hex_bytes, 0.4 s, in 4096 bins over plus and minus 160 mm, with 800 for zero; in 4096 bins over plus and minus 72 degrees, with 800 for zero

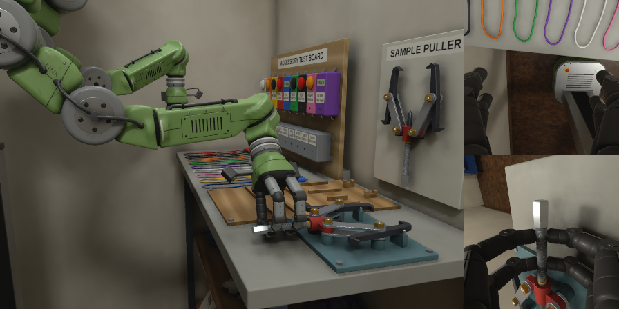R 88 240 556, 15 74 -65, -18 67 72, 6, tips 19 -11 129, 18 12 130, -18 11 129, -18 -11 130. L -187 140 1194, 0 100 0, 31 0 -95, 126, tips 18 74 147, 18 -74 147, -18 -74 147, -18 74 147. Base. Camera 259, 0 18 98, 100 1 0

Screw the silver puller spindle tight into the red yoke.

80087A7D72A47FE7FEFFF8008067FA8007EA7FE8007F87FC8008037F98008057FE800800800000800800800800800800800800800800800800800800800
